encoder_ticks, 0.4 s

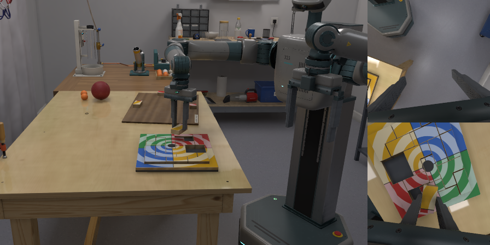R joints 91 38 -92 101 -90 88 36, 614 -191 84, 0 -1 -100, 45 -89 0, 38. L joints 112 58 -96 91 102 -102 34, 603 426 258, 0 0 -100, 0 100 0, 128. Torso joints 594. Base. Camera 1484 1032 620, -56 -76 -33, -81 58 2
3086,2476,997,3195,1029,3055,2460,38,3319,2704,958,3087,3207,885,2439,128,594,0,0,2048

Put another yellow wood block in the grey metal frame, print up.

3080,2325,1005,3155,1025,3056,2301,26,3323,2704,956,3086,3209,885,2439,128,593,0,0,2048
